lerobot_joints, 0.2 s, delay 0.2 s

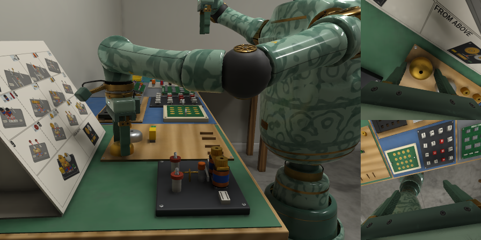R joints 131 58 -79 122 -110 144 -164, 332 -245 302, 0 0 -100, 0 -100 0, 110. L joints 82 33 -71 74 -145 116 19, 590 234 20, 0 0 -100, 34 -94 0, 70. Torso joints 293. Base. Camera 488 893 266, -6 -96 -27, -100 6 1
{"right_j1.pos": 131.1, "right_j2.pos": 57.7, "right_j3.pos": -78.7, "right_j4.pos": 122.5, "right_j5.pos": -110.0, "right_j6.pos": 144.4, "right_j7.pos": -163.6, "right_grip.pos": 100, "left_j1.pos": 82.1, "left_j2.pos": 32.9, "left_j3.pos": -71.2, "left_j4.pos": 73.6, "left_j5.pos": -145.0, "left_j6.pos": 116.2, "left_j7.pos": 19.0, "left_grip.pos": 64, "t1.pos": 293.5, "forward.pos": 0.0, "left.pos": 0.0, "turn_left.pos": 0.0}

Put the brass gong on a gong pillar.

{"right_j1.pos": 131.1, "right_j2.pos": 57.7, "right_j3.pos": -78.7, "right_j4.pos": 122.5, "right_j5.pos": -110.0, "right_j6.pos": 144.4, "right_j7.pos": -163.6, "right_grip.pos": 100, "left_j1.pos": 81.7, "left_j2.pos": 32.6, "left_j3.pos": -71.2, "left_j4.pos": 73.3, "left_j5.pos": -145.0, "left_j6.pos": 115.5, "left_j7.pos": 19.2, "left_grip.pos": 47, "t1.pos": 293.5, "forward.pos": 0.2, "left.pos": 0.0, "turn_left.pos": 0.0}
